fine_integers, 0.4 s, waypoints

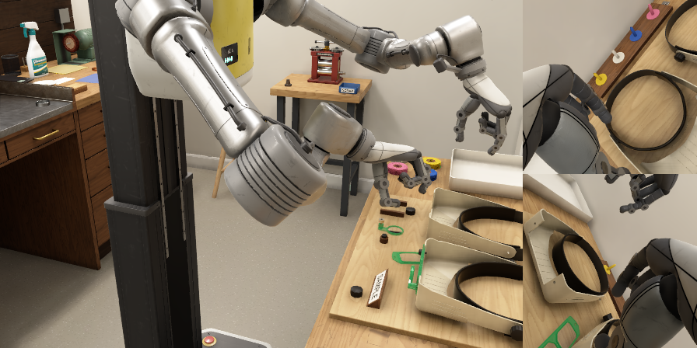R 515 -32 999, 44 -6 -90, 71 63 30, 30, tips 14 18 122, 16 82 124, 6 47 80, -11 43 71. L 628 161 1066, -14 8 -99, -94 32 16, 36, tips 13 -15 134, 17 -87 135, 7 -47 80, -11 -43 71. Base. Camera 570 -1009 1466, -33 85 -40, 93 36 0
51546,-3214,99943,11729,24323,1897,2969,1438,1841,12243,1639,8204,12358,639,4657,8026,-1088,4337,7141,62846,16141,106604,17826,-24893,-2251,3628,1268,-1452,13389,1654,-8690,13503,705,-4711,8000,-1055,-4342,7114,0,0,0

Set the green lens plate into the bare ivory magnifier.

51207,-4729,97866,20766,20646,1496,2984,1447,1925,12200,1633,8265,12299,676,4660,8062,-1115,4294,7120,62901,16288,106513,17792,-24846,-2257,3754,1275,-1407,13400,1643,-8750,13548,706,-4731,7981,-1057,-4342,7124,0,-6,-2
